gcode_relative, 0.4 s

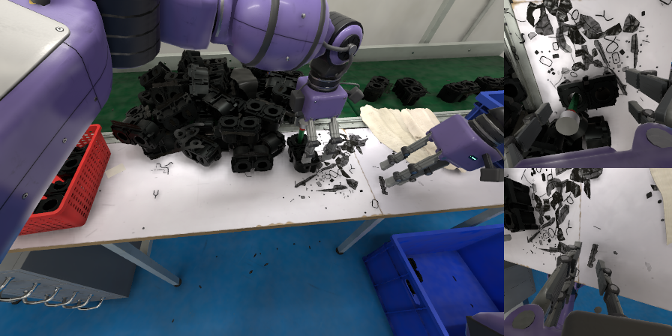R 481 -405 51, 12 42 -90, -23 -87 -44, 35. L 597 -193 77, 0 0 -100, -100 -9 0, 128. Camera 212 -8 461, 62 -6 -78, -10 -100 0

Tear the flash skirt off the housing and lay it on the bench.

T1 G91 G1 X-3.7 Y-13.1 Z75.7 A0.0 B0.3 C-0.1 S114.8
T2 G91 G1 X-11.6 Y10.4 Z78.6
